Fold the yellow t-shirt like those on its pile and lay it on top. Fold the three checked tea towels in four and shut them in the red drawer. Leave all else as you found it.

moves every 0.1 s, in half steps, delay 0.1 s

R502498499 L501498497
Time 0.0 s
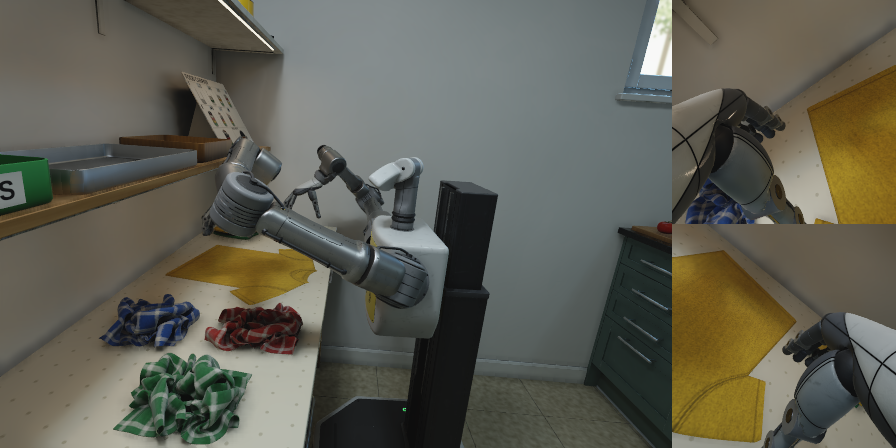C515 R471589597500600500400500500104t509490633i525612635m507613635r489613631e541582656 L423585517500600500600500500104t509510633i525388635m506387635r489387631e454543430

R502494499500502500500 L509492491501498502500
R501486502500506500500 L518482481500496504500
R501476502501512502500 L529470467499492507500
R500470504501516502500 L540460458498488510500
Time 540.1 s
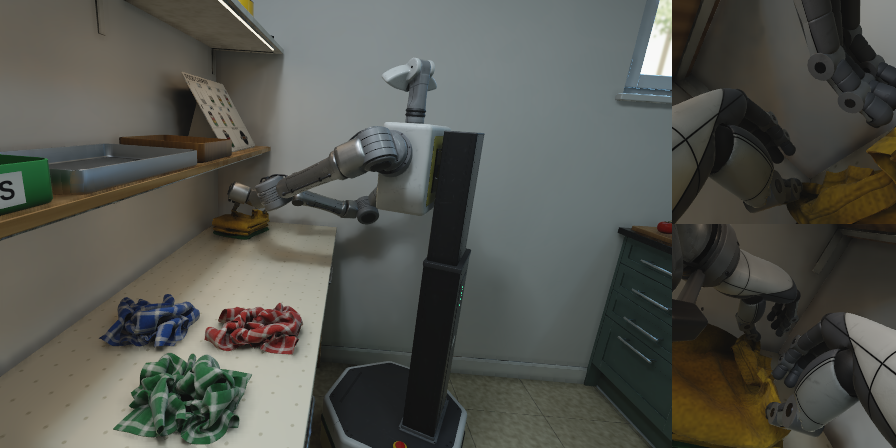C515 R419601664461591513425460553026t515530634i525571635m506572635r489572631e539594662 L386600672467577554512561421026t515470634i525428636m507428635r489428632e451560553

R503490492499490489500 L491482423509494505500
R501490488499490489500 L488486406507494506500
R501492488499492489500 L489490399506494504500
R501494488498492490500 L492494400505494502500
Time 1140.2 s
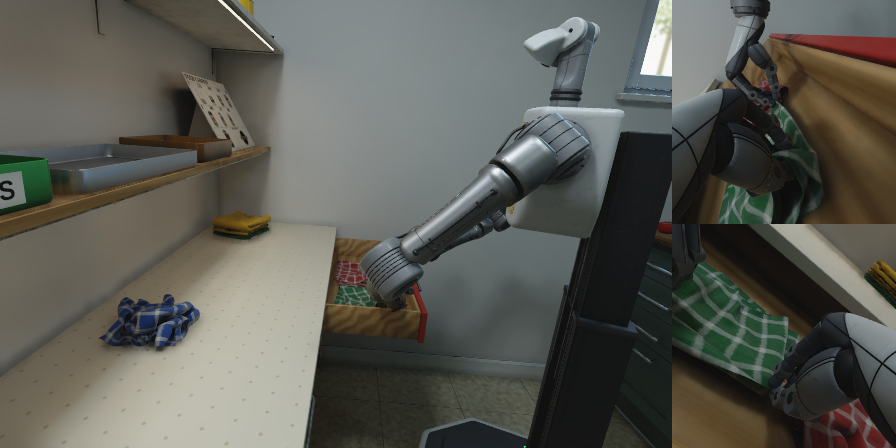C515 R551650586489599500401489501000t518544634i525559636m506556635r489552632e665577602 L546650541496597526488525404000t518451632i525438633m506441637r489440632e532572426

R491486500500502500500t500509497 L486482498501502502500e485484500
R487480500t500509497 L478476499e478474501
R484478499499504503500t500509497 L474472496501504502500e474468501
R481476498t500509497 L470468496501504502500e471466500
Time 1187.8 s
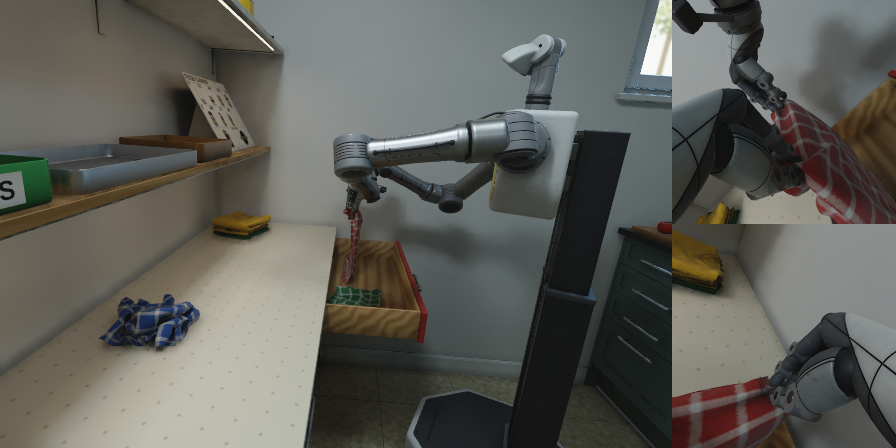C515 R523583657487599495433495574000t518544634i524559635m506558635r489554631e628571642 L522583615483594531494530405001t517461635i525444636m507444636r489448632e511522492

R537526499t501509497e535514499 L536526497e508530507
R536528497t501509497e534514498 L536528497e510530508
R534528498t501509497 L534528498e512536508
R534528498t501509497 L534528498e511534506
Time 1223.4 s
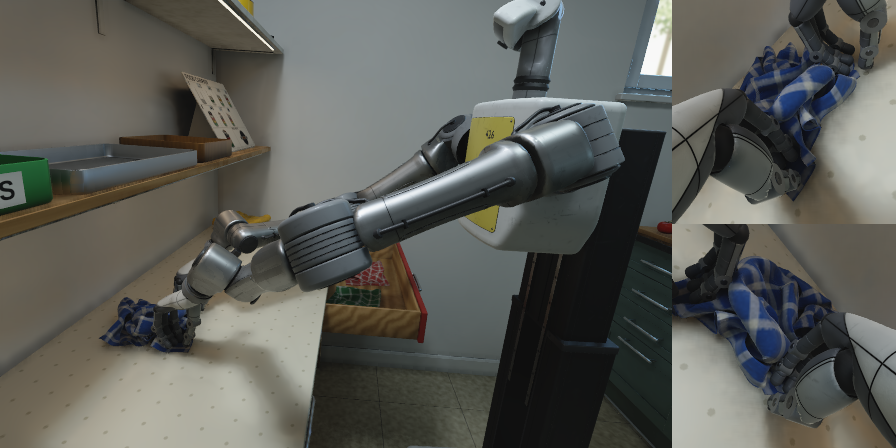C515 R413625471505600502408506460008t516538634i524563635m506562635r489563632e512565519 L418625433500600500594500465009t517462634i525437635m507437635r489437631e498539363

R504506500 L504504500
Ri501500501m501501501 L503504501
R503504501 L502504499
R505504502 L503506501
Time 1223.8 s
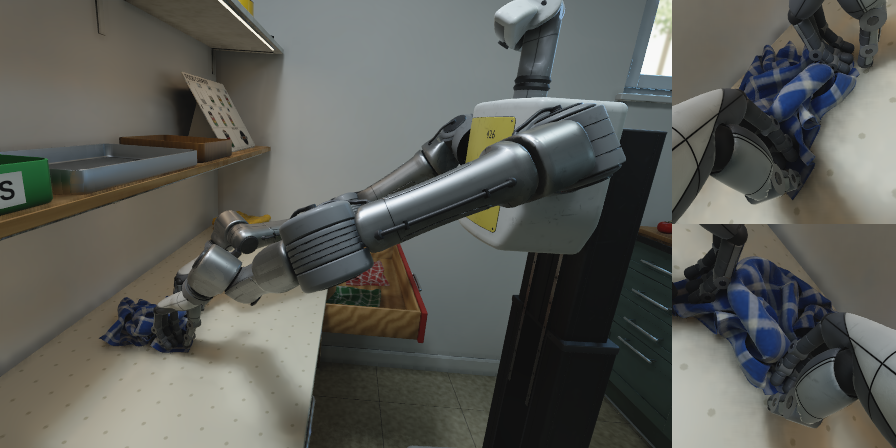C515 R412625471505600502408505460008t516538634i525562635m507562635r489563632e512566519 L419625433499600500594501465009t516462634i525437635m507437635r489437631e498540364

R510506502 L508506499
R518506505m500501501 L515504495
R526506508 L523504492i500501500
R534506511 L530504489m500501500
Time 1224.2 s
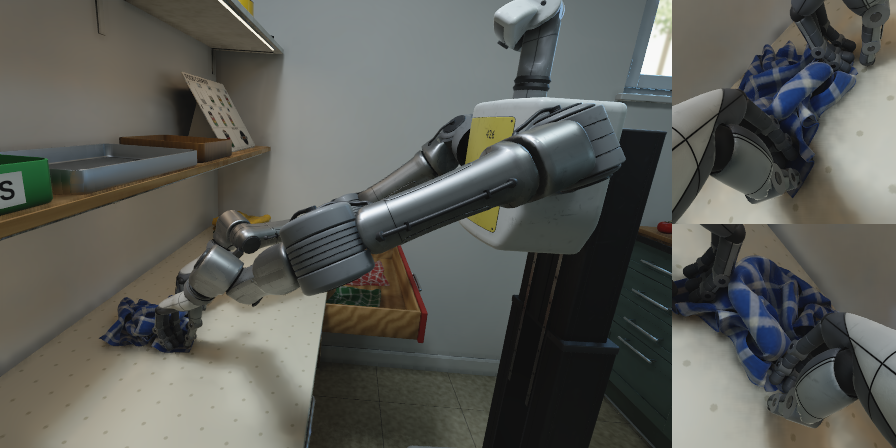C515 R414625472504600502408505460009t516538634i526564636m507563636r489563632e513566520 L420625433499600500594501465009t517461634i525434636m507437635r489437631e499540363

R537504514i499497499 L534504489499500498500i500505499
R535504515 L532504488
R534502511i499497499m500499499 L532504488t500501501i500505499
R534504511 L532504488
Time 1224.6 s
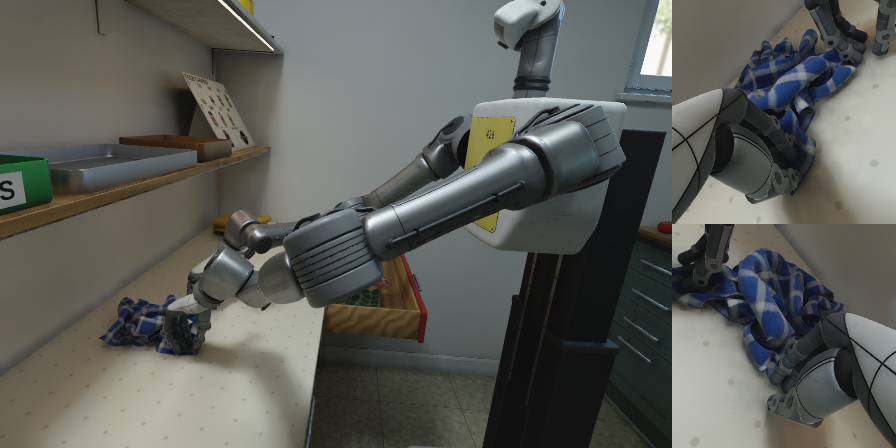C515 R421625475505600502408505460009t516538634i525564636m507563636r489563632e518570526 L426625431499600500594501465008t517461634i525436636m507437635r489437631e501541357

R533506514 L532504488t500502501i499504499
R534506513i500497499 L533504490t499504501
R534508513 L532504488t499505501i499500500
R534506513i499496499 L530504489i500498500
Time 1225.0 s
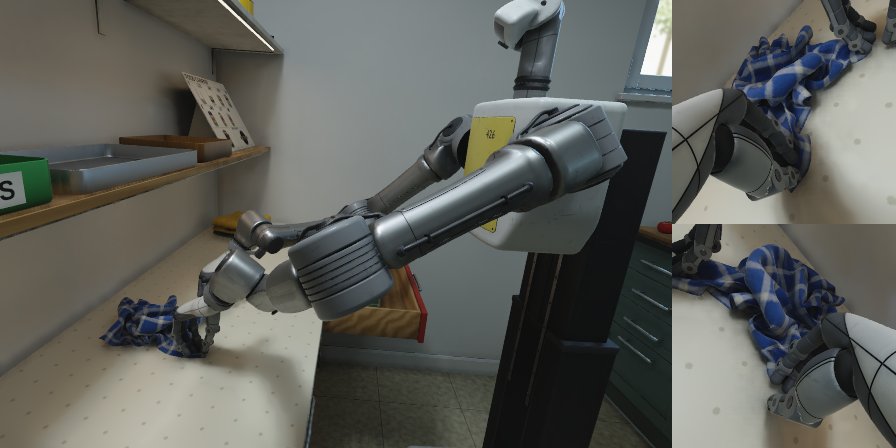C515 R427625477504600502408505460009t516538634i525564636m507562635r489563632e523573531 L432625428499600500594501465004t517459634i524440635m507437635r489437631e503542352

R534506513 L530504489t499506501
R534504513i499496499 L532504488t499506501
R534504513 L532504488
R533504514 L532504488t499506501
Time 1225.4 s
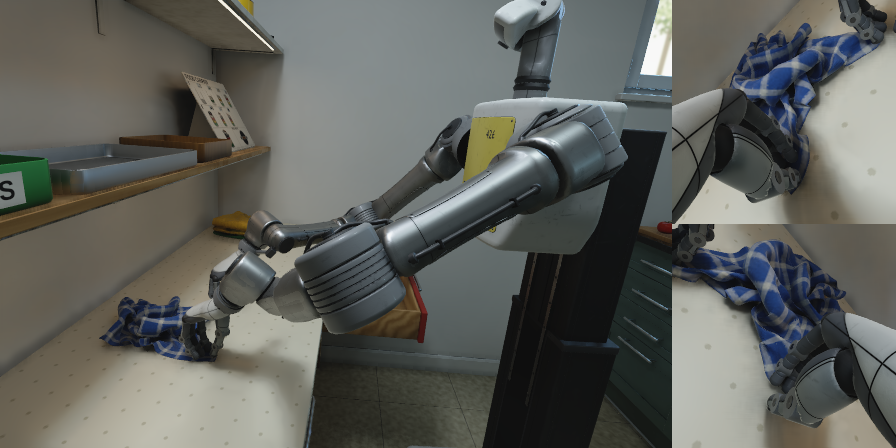C515 R433625479504600502408505460008t516538634i525563636m507562635r489563632e528576536 L436625426499600500594501465007t517460634i524438635m507437636r489437631e506543347

R532504512i500497499 L532504488
R534502511 L532504488
R534502513 L532504488
R533502514 L533504490m500502499
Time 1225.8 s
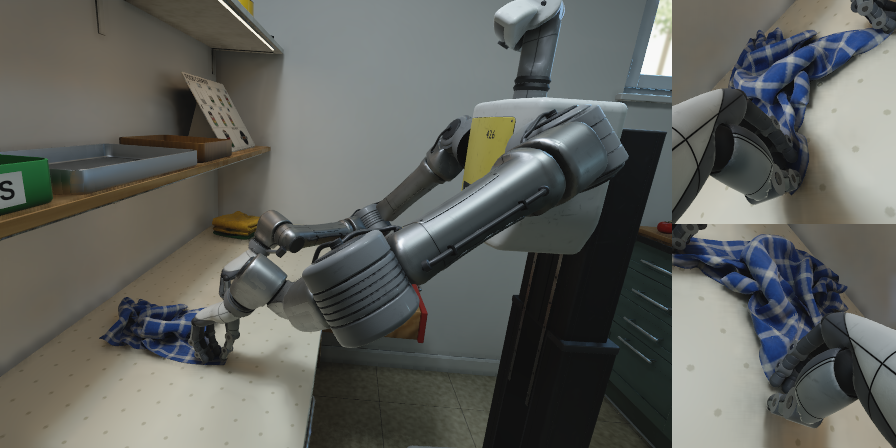C515 R440625482505600502408505460007t516538634i525561635m507562635r489563632e533578540 L443625423499600500594501465008t517462634i525438635m507437636r489437631e508544342

R532502512 L530506489
R534502511i500499499 L530504489
R534502511 L532504488t499506502
R532502512 L532504488t499500500i500501500r500503500
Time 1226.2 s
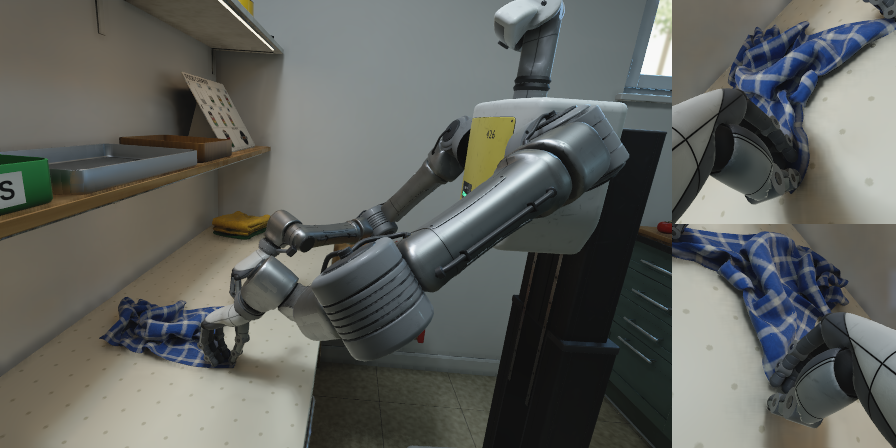C515 R446625485505600502408505460007t516538634i525561635m507562635r489563632e539579544 L449625421500600500594500465007t517461634i525438635m507438635r489437631e511545338

R532502512i499500500 L532504488t500494498i500503499r500505500
R532504512i500500501 L530504489t500495498i500504499m500502500r500505500
R526504510 L526504490t500497499i499504499m500501500
R521506508 L519504494t499499500
